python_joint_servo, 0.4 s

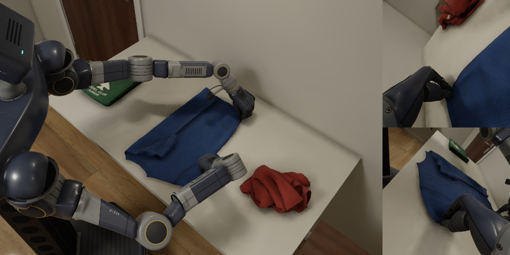R joints 12 64 -63 47 90 -87 -86, 532 -22 816, 0 0 -100, -41 91 0, 0, tips 14 37 126, 18 51 126, 5 51 125, -13 47 122, -28 49 109. L joints 23 71 -64 24 85 -52 -63, 732 258 817, 15 14 -98, -68 74 0, 0, tips 16 -39 126, 21 -53 126, 9 -52 128, -13 -47 122, -28 -49 110. Torso joints 533. Base. Camera 389 -673 1897, 9 63 -77, 99 -13 0
right.servo_j([0.201, 1.110, -1.094, 0.826, 1.563, -1.516, -1.505])
right.gripper.move(0.000)
right.move_thumb(0.014, 0.037, 0.126)
right.move_index(0.018, 0.051, 0.126)
right.move_middle(0.005, 0.051, 0.125)
right.move_ring(-0.013, 0.047, 0.122)
right.move_little(-0.028, 0.049, 0.109)
left.servo_j([0.395, 1.247, -1.117, 0.421, 1.479, -0.908, -1.096])
left.gripper.move(0.000)
left.move_thumb(0.016, -0.039, 0.126)
left.move_index(0.021, -0.053, 0.126)
left.move_middle(0.009, -0.052, 0.128)
left.move_ring(-0.013, -0.047, 0.122)
left.move_little(-0.028, -0.049, 0.110)
torso.move(0.533)
base.move(0.000, 0.000, 0.000)

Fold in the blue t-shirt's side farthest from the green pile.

right.servo_j([0.202, 1.110, -1.092, 0.829, 1.562, -1.520, -1.502])
right.move_thumb(0.020, 0.078, 0.105)
right.move_index(0.019, 0.031, 0.116)
right.move_middle(0.005, 0.040, 0.120)
left.servo_j([0.393, 1.247, -1.116, 0.414, 1.479, -0.911, -1.098])
left.move_thumb(0.020, -0.083, 0.105)
left.move_index(0.019, -0.029, 0.116)
left.move_middle(0.005, -0.037, 0.119)
left.move_little(-0.027, -0.049, 0.110)
